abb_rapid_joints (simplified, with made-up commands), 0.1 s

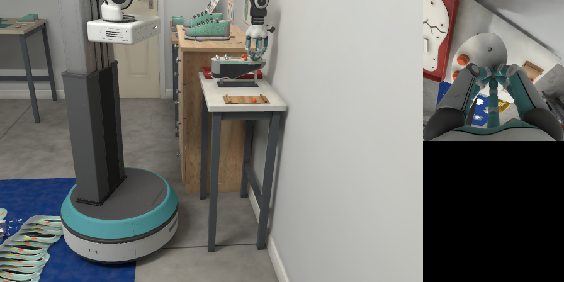R joints -25 46 84 0 49 121, 624 269 973, 0 0 -100, -11 -99 0, 8, tips 0 -12 146, 11 -3 145, 7 10 145, -7 10 145, -12 -3 145. Torso joints 772. Camera 830 -1531 1379, -20 88 -43, 97 23 3
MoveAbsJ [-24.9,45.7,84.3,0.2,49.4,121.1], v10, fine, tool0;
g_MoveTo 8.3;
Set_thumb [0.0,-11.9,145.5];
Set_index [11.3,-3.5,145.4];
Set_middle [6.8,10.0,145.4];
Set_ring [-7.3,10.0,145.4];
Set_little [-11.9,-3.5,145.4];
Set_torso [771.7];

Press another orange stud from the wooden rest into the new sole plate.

MoveAbsJ [-24.9,45.4,84.6,0.0,49.3,121.3], v20, fine, tool0;
g_MoveTo 10.1;
Set_thumb [0.0,-12.8,145.4];
Set_index [12.1,-3.4,145.4];
Set_middle [6.8,10.9,145.4];
Set_ring [-8.3,11.0,145.4];
Set_little [-12.9,-3.4,145.4];
